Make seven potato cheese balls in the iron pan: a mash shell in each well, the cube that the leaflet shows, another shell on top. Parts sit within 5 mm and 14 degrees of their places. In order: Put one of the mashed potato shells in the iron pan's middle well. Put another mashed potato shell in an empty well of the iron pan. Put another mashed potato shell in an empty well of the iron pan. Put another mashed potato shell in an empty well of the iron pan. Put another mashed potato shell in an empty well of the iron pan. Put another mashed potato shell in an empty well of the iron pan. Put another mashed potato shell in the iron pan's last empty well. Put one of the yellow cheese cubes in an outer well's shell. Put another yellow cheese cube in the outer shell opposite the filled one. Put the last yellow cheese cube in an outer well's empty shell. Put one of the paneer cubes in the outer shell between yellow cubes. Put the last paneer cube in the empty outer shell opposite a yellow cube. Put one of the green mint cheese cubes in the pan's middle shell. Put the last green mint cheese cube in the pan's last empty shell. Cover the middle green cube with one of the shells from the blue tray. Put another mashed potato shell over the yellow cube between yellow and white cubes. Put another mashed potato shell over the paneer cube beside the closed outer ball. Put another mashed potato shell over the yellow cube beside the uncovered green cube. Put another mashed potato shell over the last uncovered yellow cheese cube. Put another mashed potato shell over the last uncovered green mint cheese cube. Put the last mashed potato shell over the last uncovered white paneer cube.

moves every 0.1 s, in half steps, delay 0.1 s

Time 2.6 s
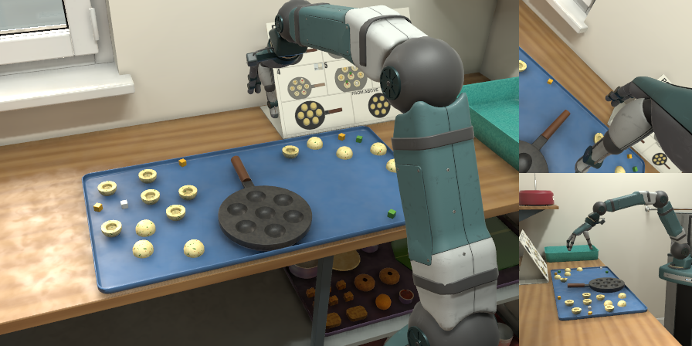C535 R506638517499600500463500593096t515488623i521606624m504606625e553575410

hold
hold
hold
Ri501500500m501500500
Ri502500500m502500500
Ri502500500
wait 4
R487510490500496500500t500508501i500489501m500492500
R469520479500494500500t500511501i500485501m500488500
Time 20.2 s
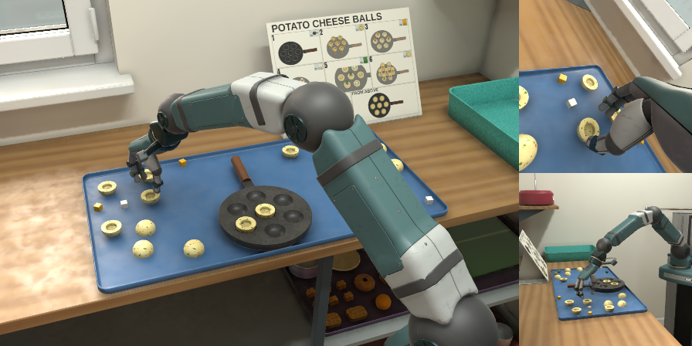C535 R443679499500600500431500572044t515517624i524576626m507576625e523595421

R501536502
R500542500
R500534500
R500518500
hold
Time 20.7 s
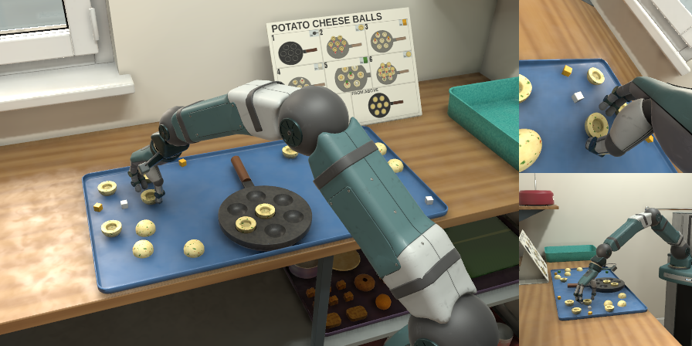C535 R443686499500600500431500572050t515515624i524579626m507579625e522598422

hold
hold
Rt500512500i500488500m500488500
Rt501504500i499498500m500498500
Rt500504500i499496500m500497500
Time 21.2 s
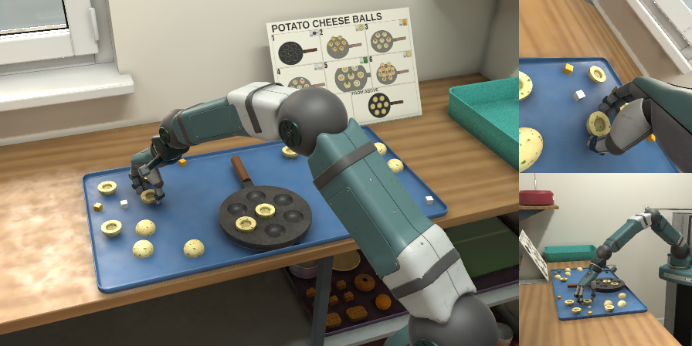C535 R443687499500600500431500572039t515520624i524573626m507573626e521598423

Ri500498500m500499500
Rt500504499i500494499m500495499
Rt501507499i500495499m500495499
R500490500
R500474500
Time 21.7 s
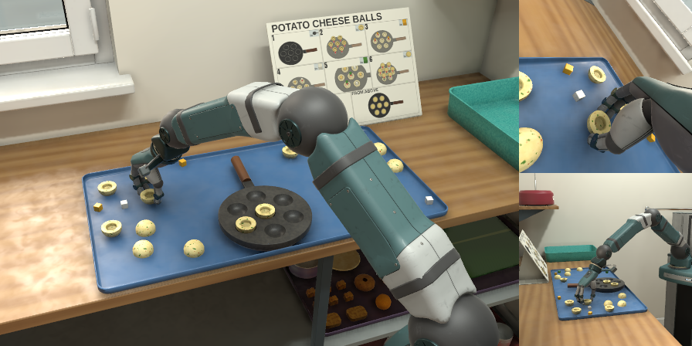C535 R443687499500600500431500572035t515521624i524571625m507571625e521598423

R500462500t500506499
R502458499
R500466500
hold
R500496500
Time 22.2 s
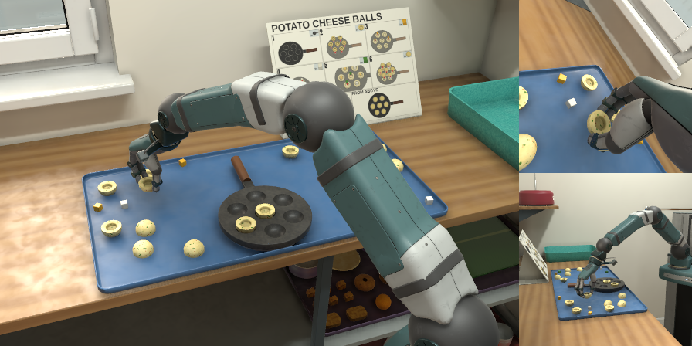C535 R443678499500600500431500572035t515521624i524571625m507571625e523595421

hold
hold
R510484497
R526470491500502500500
R557470484500506500500
R583482475500508500500
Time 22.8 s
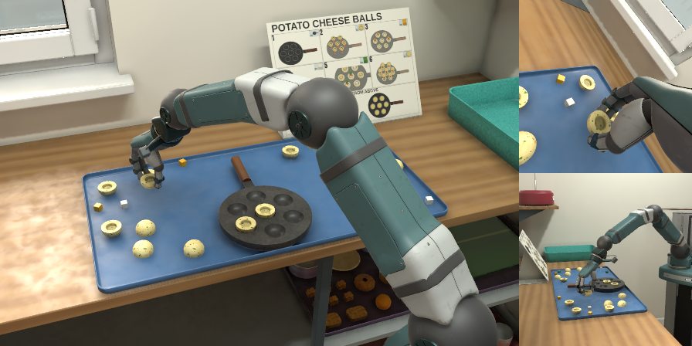C535 R446675498500600500431500573035t515521624i524571625m507571625e525592419

R599490473500510500500
R605492470499510498500
R607498469499512498500
R608504471499512498500
R608510471499512498500
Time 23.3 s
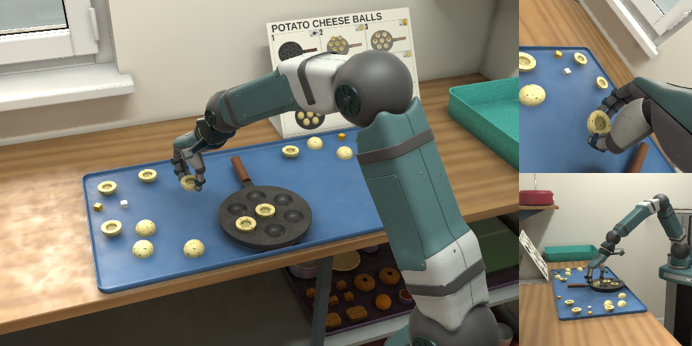C535 R470672491499600500438499579035t515521624i524571625m507571625e540578409

R602516473499512498500
R574530483499510498500
R542544491499506498500
R519542498
R508526501
